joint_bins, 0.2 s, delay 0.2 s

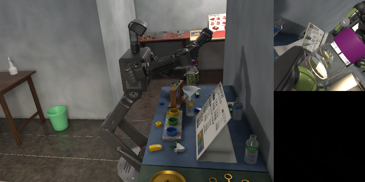R joints 104 -5 -78 55 134 -112 -94, 392 75 1126, 0 1 -100, -98 19 0, 47, tips 12 14 124, 25 75 125, 7 76 126, -10 43 56, -22 41 51. L joints 28 38 -31 105 127 -60 19, 373 40 1032, -65 -76 -1, -76 65 -1, 28, tips 15 -18 125, 22 -62 123, 4 -58 122, -13 -64 122, -27 -84 109. Torso joints 404. Base. Camera 392 -1496 1642, -23 88 -41, 97 20 -11

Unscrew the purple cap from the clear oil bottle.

128 128 127 128 129 128 127 84 129 128 128 127 127 128 128 129 129 128 128 128 128 128 128 128 128 128 128 128 128 128 34 128 128 128 128 128 128 128 128 128 128 129 127 128 130 129 128 128 128 128
